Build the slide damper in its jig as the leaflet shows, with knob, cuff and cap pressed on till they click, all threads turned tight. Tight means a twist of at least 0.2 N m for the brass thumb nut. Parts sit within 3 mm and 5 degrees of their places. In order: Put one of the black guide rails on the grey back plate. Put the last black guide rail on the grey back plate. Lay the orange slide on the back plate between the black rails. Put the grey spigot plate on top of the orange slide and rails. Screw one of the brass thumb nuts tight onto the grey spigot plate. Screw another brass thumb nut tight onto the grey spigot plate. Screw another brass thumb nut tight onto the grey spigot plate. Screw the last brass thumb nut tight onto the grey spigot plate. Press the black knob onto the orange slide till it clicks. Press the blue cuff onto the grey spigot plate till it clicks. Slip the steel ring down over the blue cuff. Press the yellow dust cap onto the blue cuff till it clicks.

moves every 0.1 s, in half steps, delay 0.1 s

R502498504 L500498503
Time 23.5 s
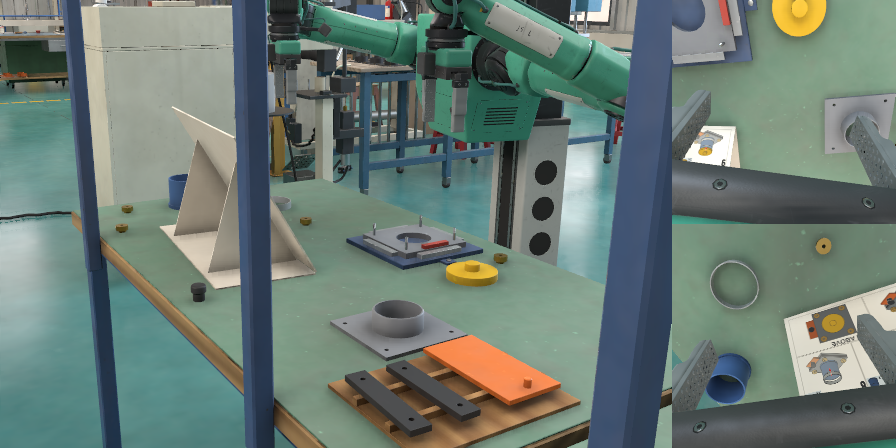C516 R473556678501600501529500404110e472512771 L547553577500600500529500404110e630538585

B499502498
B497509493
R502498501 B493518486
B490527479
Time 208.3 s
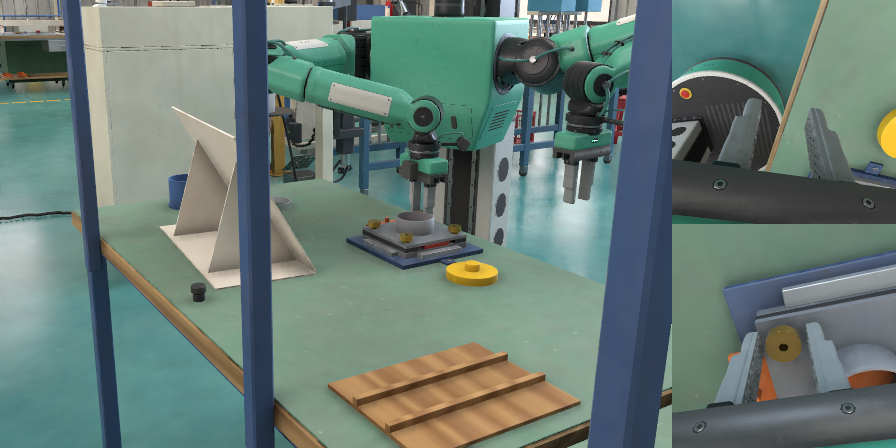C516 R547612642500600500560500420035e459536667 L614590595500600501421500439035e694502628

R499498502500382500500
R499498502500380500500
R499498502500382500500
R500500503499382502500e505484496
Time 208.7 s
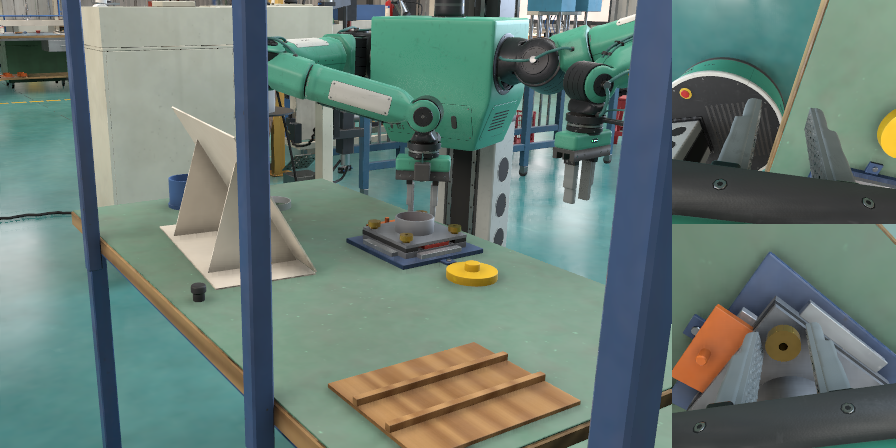C516 R547612642500600501600500494035e460534667 L614590595500600501421500439035e694502628

R500500503499382502500
R500498503500382500500
R499498502500390500465
R499498502500430500500
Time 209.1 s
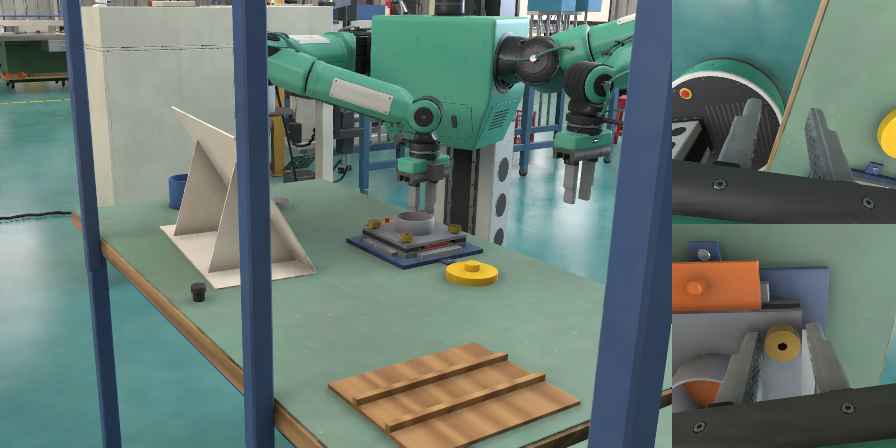C516 R547612642500600500569500572033e461531667 L614591595500600501421500439035e694502628

R500498503500484500500
R500498503500546500500
R499498504500594500500
R499498504500616500500
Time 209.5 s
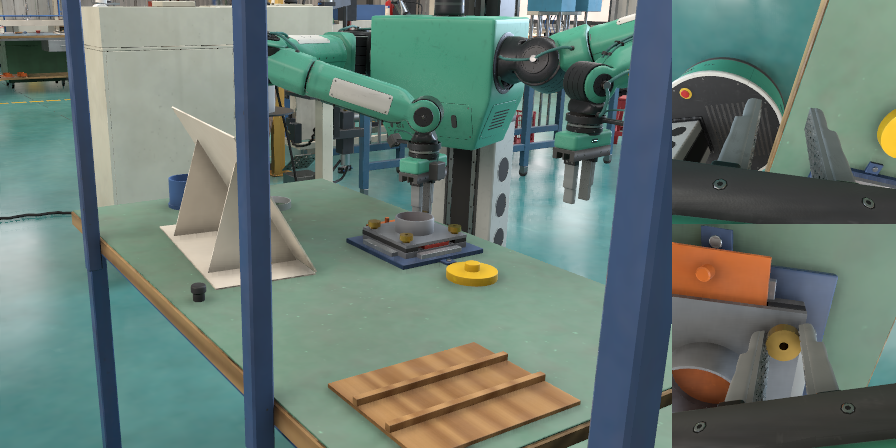C516 R547612642500600500571500570024e460531667 L614591595500600501421500439035e694502628

R499498504500620500500
R500498503500618500500
R500498503498616499500e500504500
R500498503498620499500
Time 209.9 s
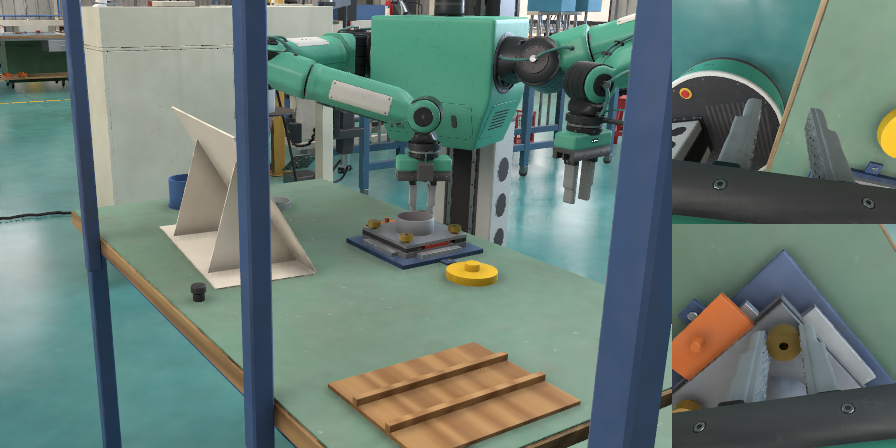C516 R546612642500600500600500490024e460534667 L614590595500600501421500439035e694502628

R500498503501620498500
R500498503500618497500
R502498504498618499500
R502498504498618499500
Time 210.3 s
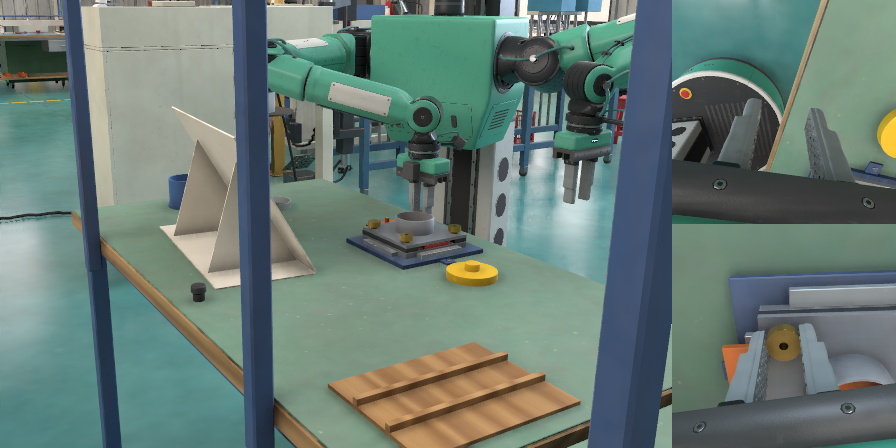C516 R546612642500600500556501417024e459535667 L614590595500600501421500439035e694502628

R502498504498620499500
R500498503498618499500e499512502
R500498503498620499500
R502498501498618499500
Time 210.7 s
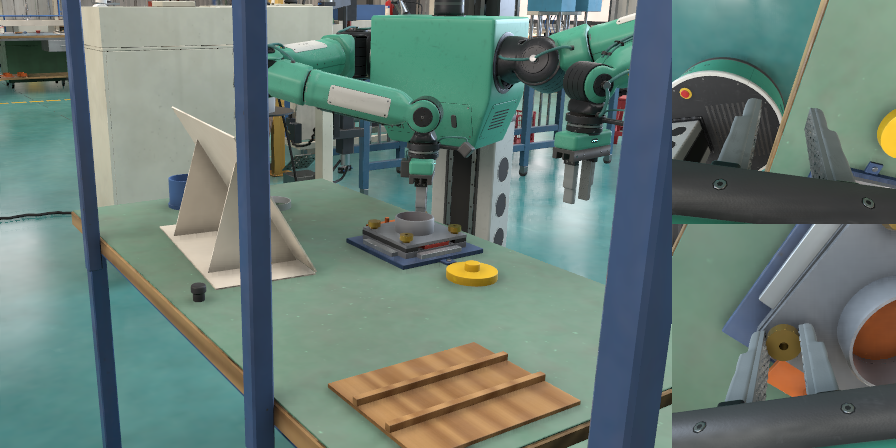C516 R546612642500600501472500404024e459538668 L614590595500600501421500439035e694502628

R502498501498620499500
R502498501498618499500e499514502
R502498501498620499500
R499498502498618499500
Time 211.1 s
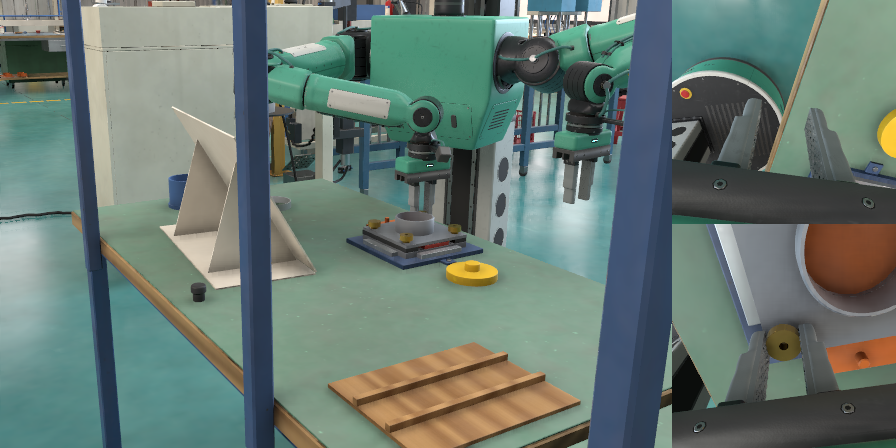C516 R546612642500600501408500460024e458541668 L614591595500600501421500439035e694502628

R499498502498618499500
R499498502497618500500
R499498502498620499500e498516503
R499498502498620499500
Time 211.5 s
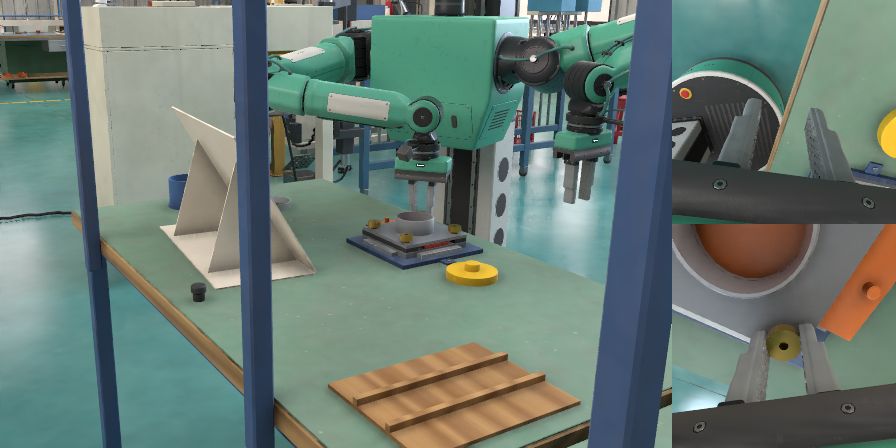C516 R547612642500600500411500545024e458546669 L614590595500600501421500439035e694502628

R499498502500618500500
R499498502500618500500
R499500502500610500500
R499498502500570500500
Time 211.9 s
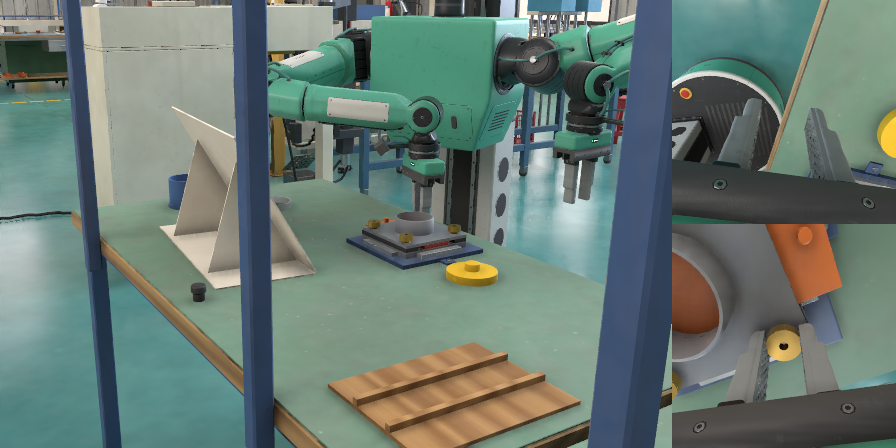C516 R546612642500600500477500597024e458550670 L614590595500600501421500439035e694502628

R498498503500526500500
hold
hold
R498498503500450500511
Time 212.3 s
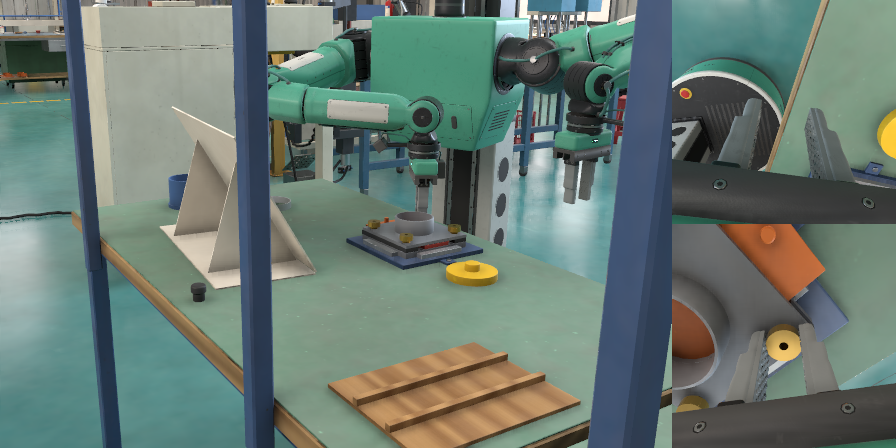C516 R546612642500600500498500600024e458552670 L614591595500600501421500439035e694502628

R500498503500402500500
R500498503500382500500
R500500503500380500500
R500498503500382500500e498472496
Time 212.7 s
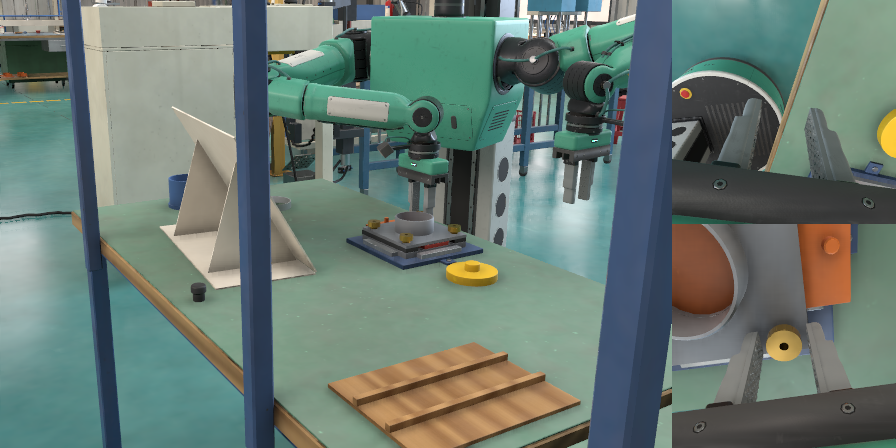C516 R546612642500600500444500583035e458549670 L614590595500600501421500439035e694502628

R500498503498382499500
R500498503499380502500
R500500503499380502500
R499498502500382500500
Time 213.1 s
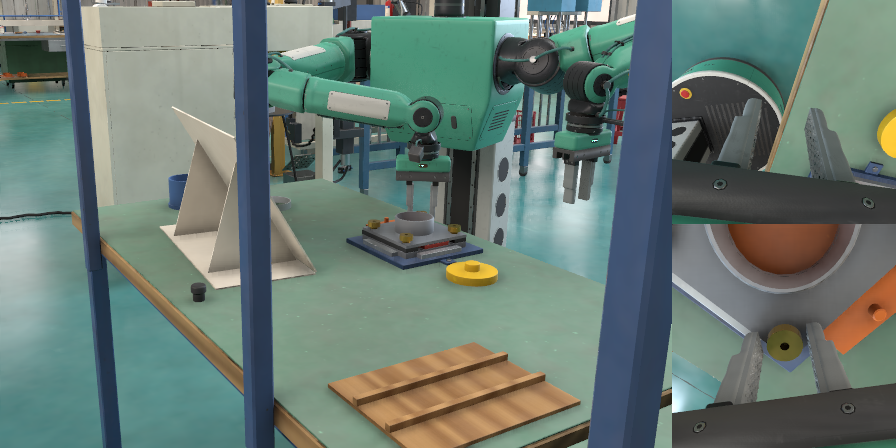C516 R546613642499600500400499499035e458544669 L614590595500600501421500439035e694502628

R499498502500382500500
R499498502500382500500
R500498503500380500500
R500498503500380500500
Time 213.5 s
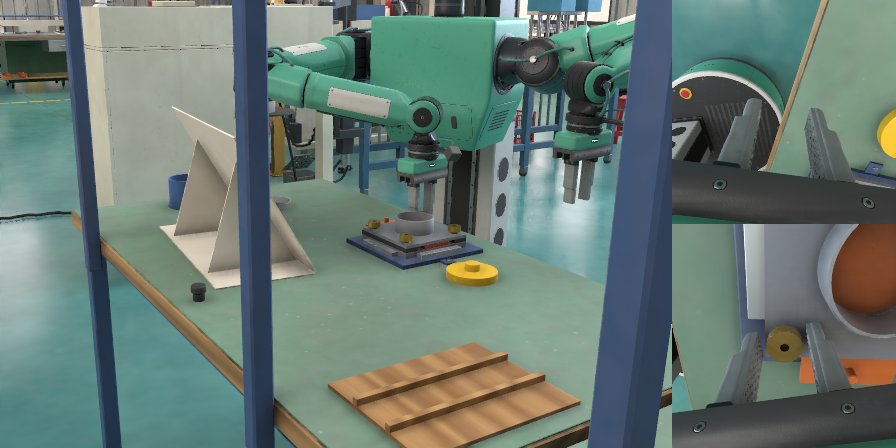C516 R546613642500600500437500423035e458540668 L614590595500600501421500439035e694502628

R500498503500380500500
R500498503500380500500
R500498503500382500500
R500498503500382500500
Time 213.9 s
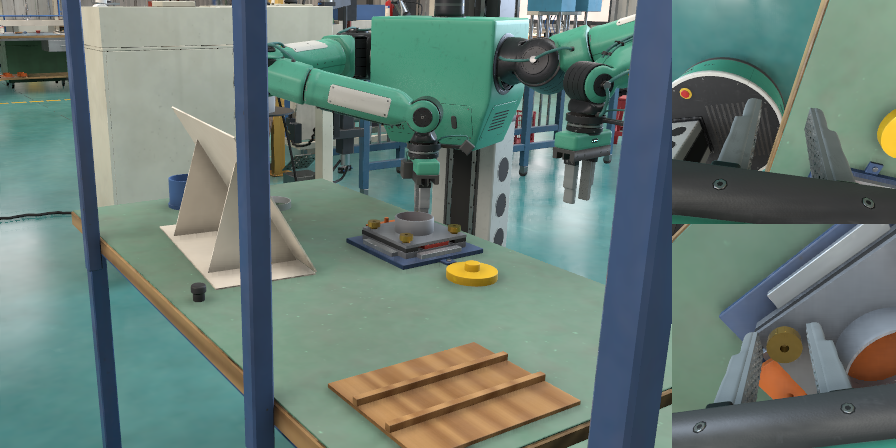C516 R547612642500600500519500402035e459538668 L614591595500600501421500439035e694502628

R499498502499380502500
R499498502499382502500
R500498503500382500500e508484496
R500498503500382500500
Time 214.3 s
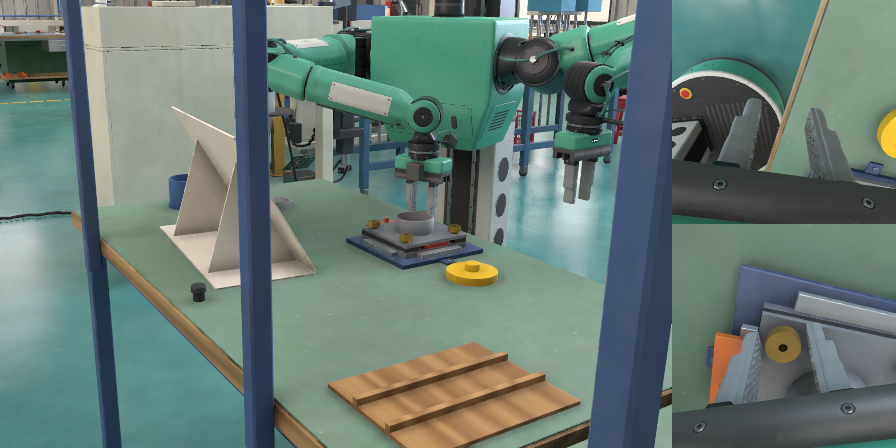C516 R546612642500600500588500453035e459535667 L614590595500600501421500439035e694502628

R499498502500380500500
R499500502500382500500
R500498503500390500465
R500498503499430502500
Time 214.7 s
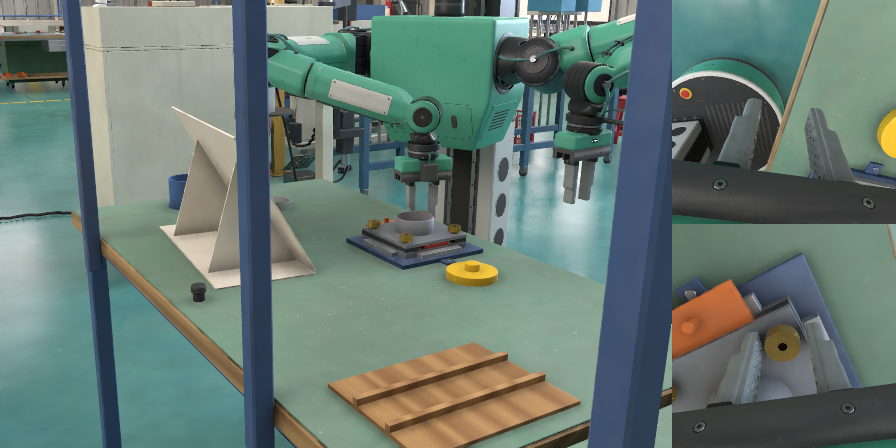C516 R546613642500600500593500537035e460532667 L614591595500600501421500439035e694502628

R500498503499482502500
R500498503500546500500
R500498503500594500500
R500498503500616500500
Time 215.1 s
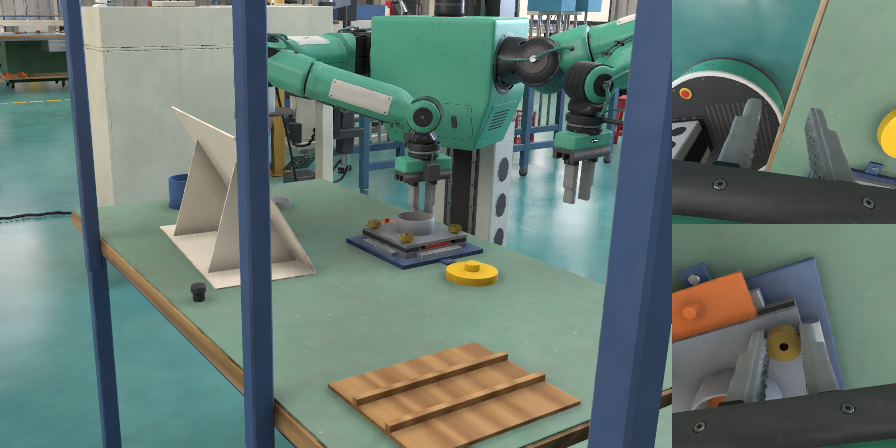C516 R546612642500600500594500534024e460532667 L614591595500600501421500439035e694502628

R500498503500620500500
R500498503498618499500e496508502
R500498503498618499500
R500498503500618497500
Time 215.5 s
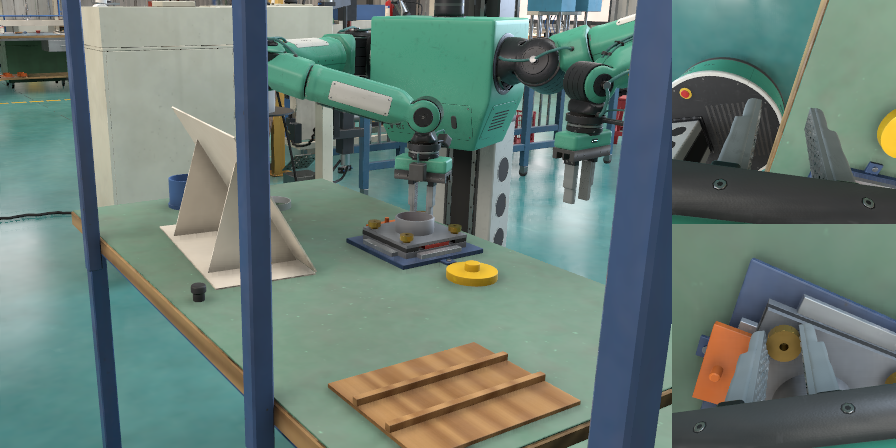C516 R546612642500600500586500449024e460534667 L614591595500600501421500439035e694502628

R500498503500618497500
R500498503498620499500
R500500503498618499500e496510502
R500498503498618499500
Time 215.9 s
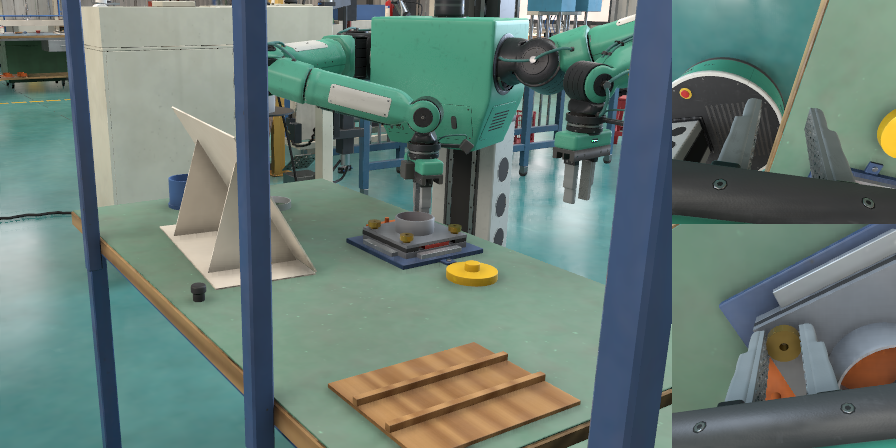C516 R546612642500600500515500401024e459537667 L614590595500600501421500439035e694502628

R500498503498618499500
R500500503498618499500
R500500503498620499500
R500500503500618500500
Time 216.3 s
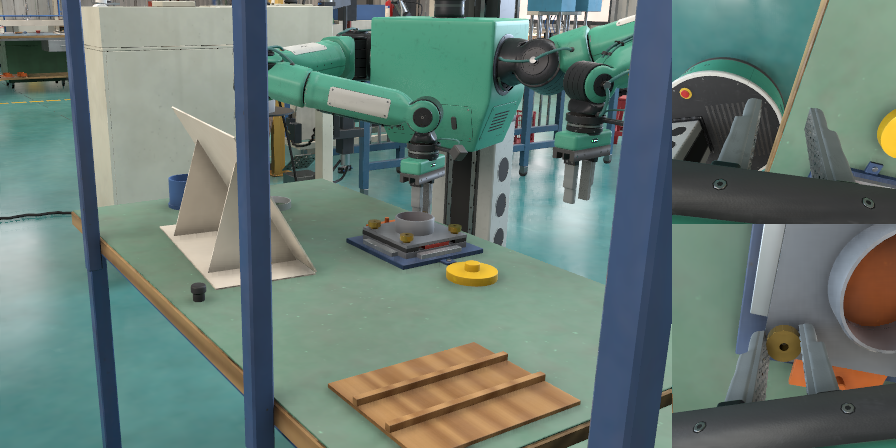C516 R546613642500600500434500425024e459540668 L614590595500600501421500439035e694502628

R500500503500620500500e499514502
R500500503500618500500
R499500502498618499500
R499500502498618499500
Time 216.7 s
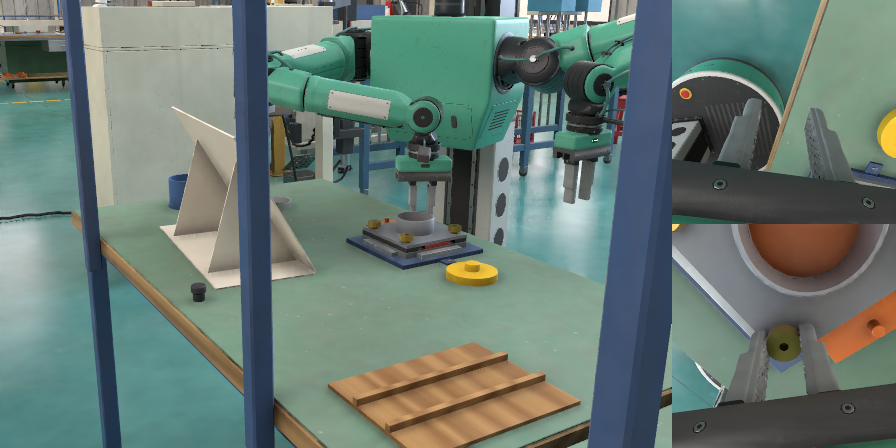C516 R546613642500600500400500504024e458543668 L614591595500600501421500439035e694502628

R499500502500618497500
R499500502500620497500e496520505
R499500502498620499500
R498500503500620500500
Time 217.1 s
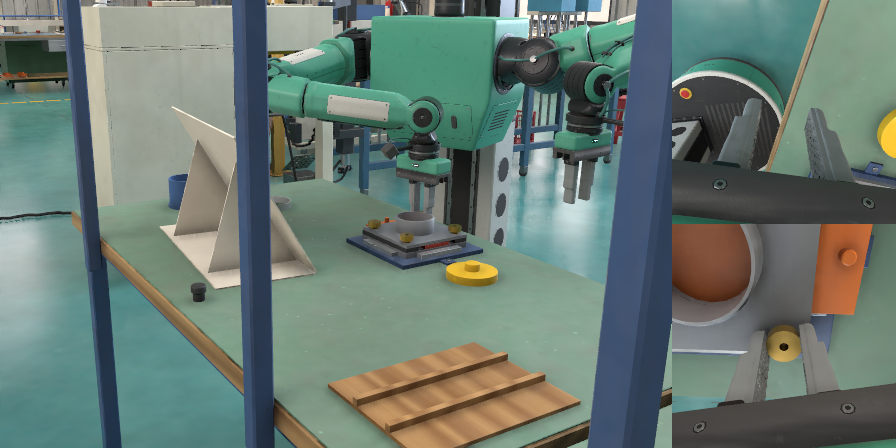C516 R547613642500600500439500579024e458547669 L614591595500600501421500439035e694502628

R498500503500610500500
R498500503500572500500
hold
hold
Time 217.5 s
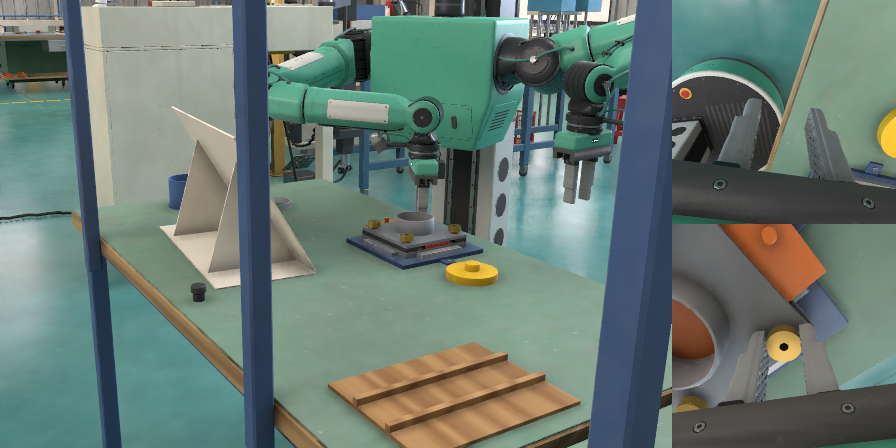C516 R546613642500600500499500600024e458552670 L614590595500600501421500439035e694502628

hold
R500500503500452500511
R500500503500402500500
R500498503500382500500
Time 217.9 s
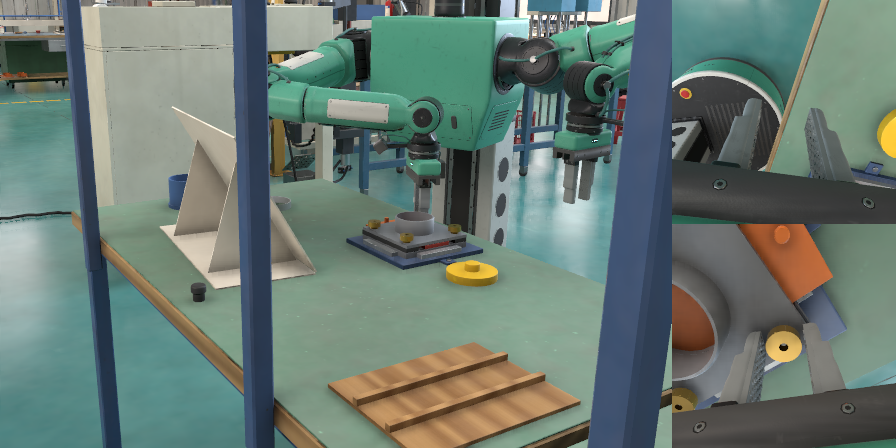C516 R546613642500600500476500597035e458551670 L614590595500600501421500439035e694502628

R500498503500380500500
R500498503500380500500e498472496
R499498502500380500500
R499498502500382500500
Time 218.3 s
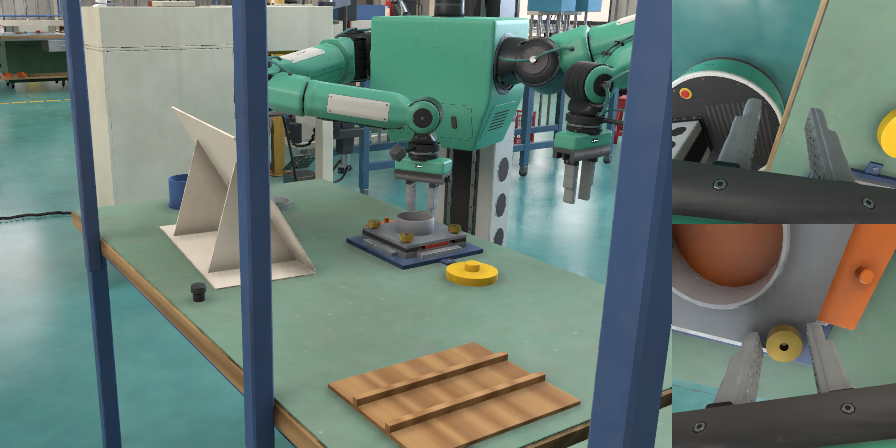C516 R546613642500600500409500542035e458546669 L614591595500600501421500439035e694502628

R500498503500382500500
R500498503498382499500
R500498503498382499500
R499498502499382502500
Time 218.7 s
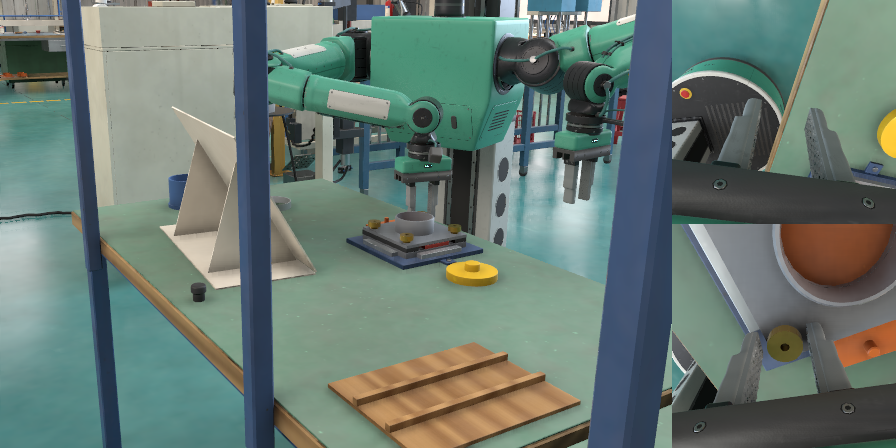C516 R547613642500600500410500457035e458542668 L614590595500600501421500439035e694502628

R499498502499382502500
R502498501500380500500
R500498503500380500500
R500498503500380500500
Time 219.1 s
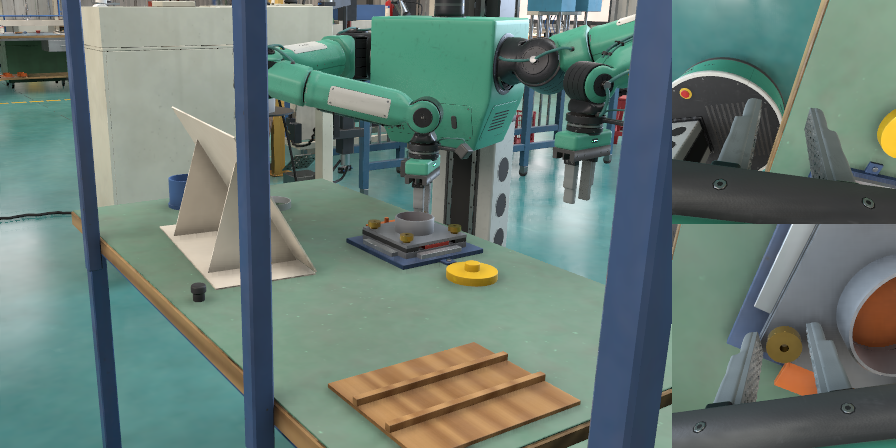C516 R547613642500600500475500403035e459539668 L614591595500600501421500439035e694502628

R500498503500382500500
R499498502500380500500
R499498502499382502500
R500498503499380502500
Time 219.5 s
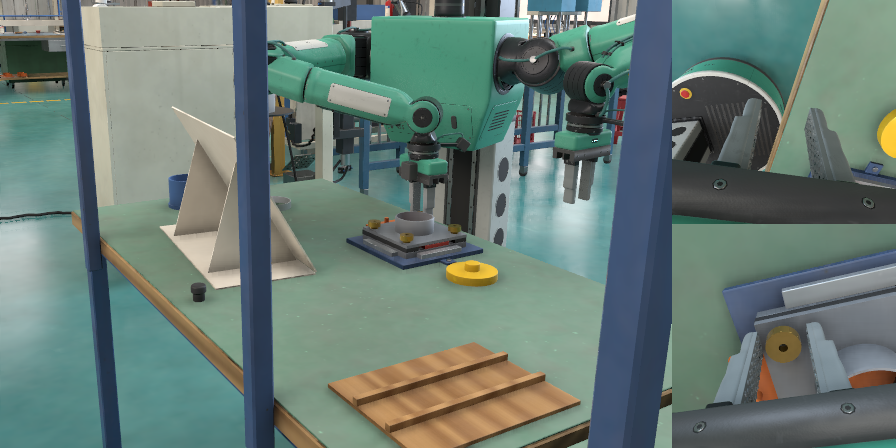C516 R546613642500600500558500419035e459536668 L614591595500600501421500439035e694502628

R500498503500380500500e508484496
R500498503500380500500
R499498502500382500500
R500500503500380500500
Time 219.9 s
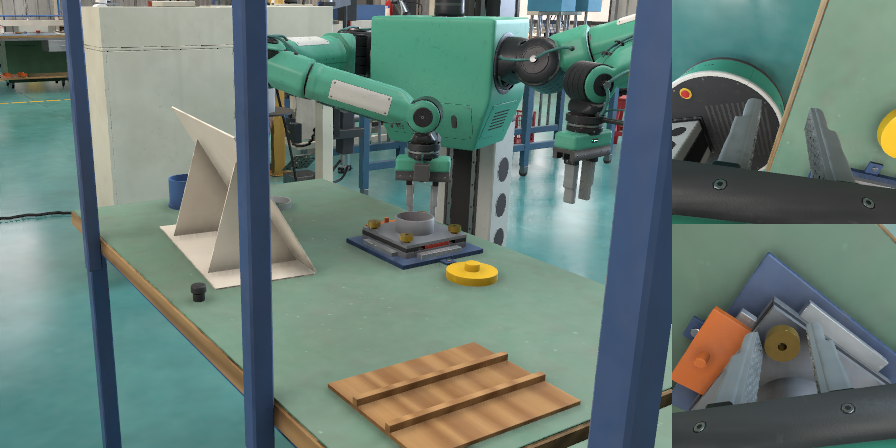C516 R547613642500600500600500493035e460533667 L614590595500600501421500439035e694502628

R499498502499388502465
R500498503499430502500
R500498503500484500500
R500498503500546500500
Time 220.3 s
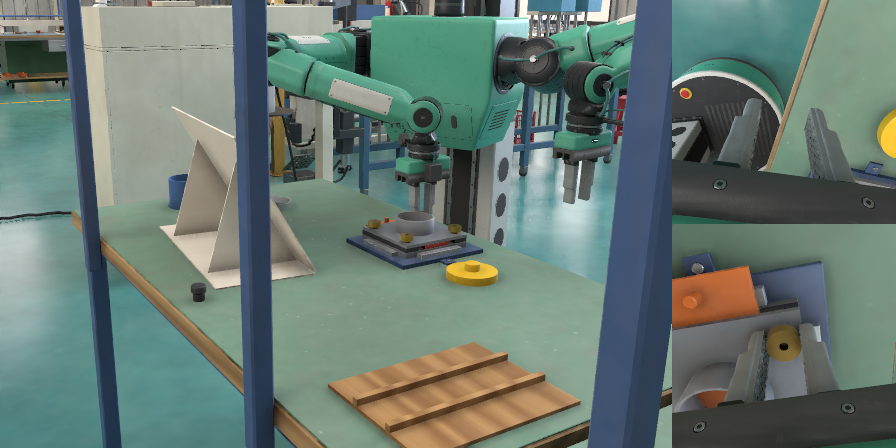C516 R546613642500600500584500554025e460532667 L614591595500600501421500439035e694502628

R500498503500594500500
R500498503500616500500
R500498503500620500500
R500498503500620497500e499508502
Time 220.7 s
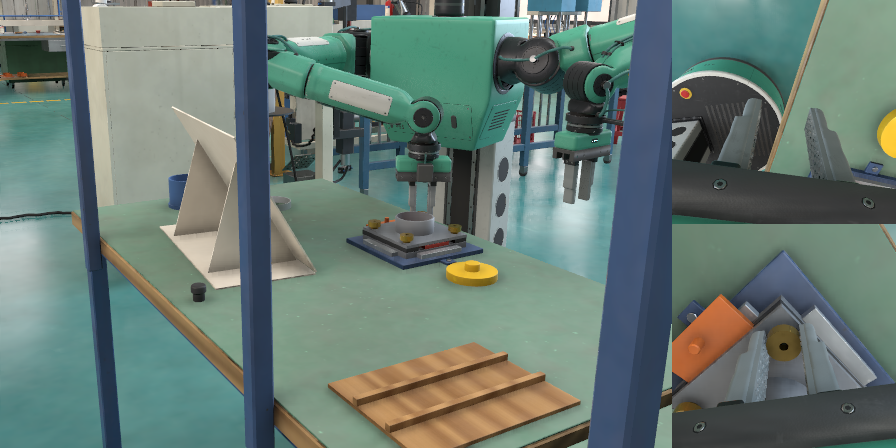C516 R546613642500600500599500489025e460533667 L614591595500600501421500439035e694502628

R500498503500618497500
R500498503498618499500
R500498503498618499500
R500498503500620497500
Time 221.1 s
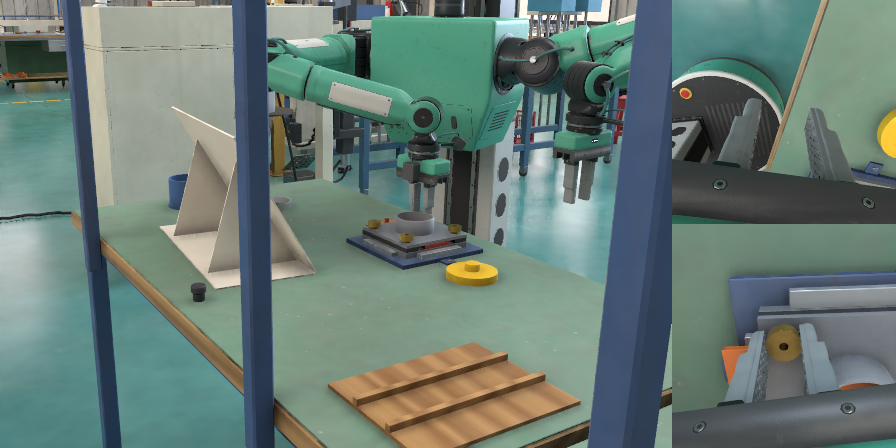C516 R546613642499600500555501417025e460535667 L614590595500600501421500439035e694502628

R500498503500620497500
R500498503498620499500
R500498503498618499500
R500498503498620499500e499510502
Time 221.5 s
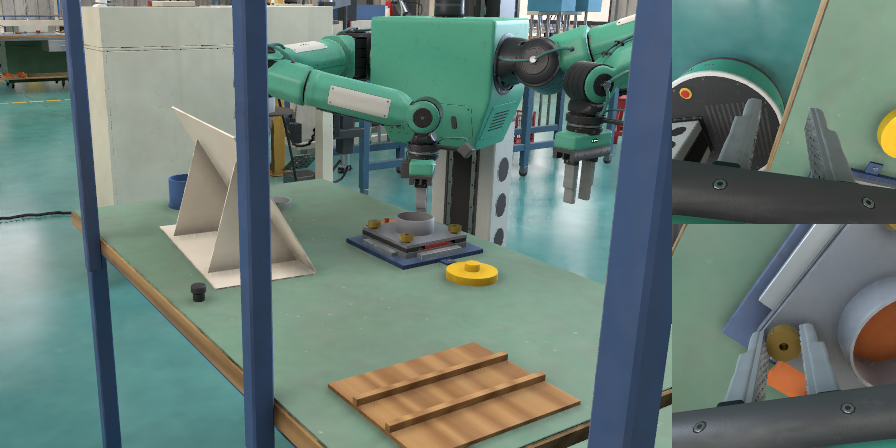C516 R546613642500600501471501404025e459538668 L614590595500600501421500439035e694502628

R500498503498620499500
R500498503498620499500
R500498503498618499500
R499498502498620499500
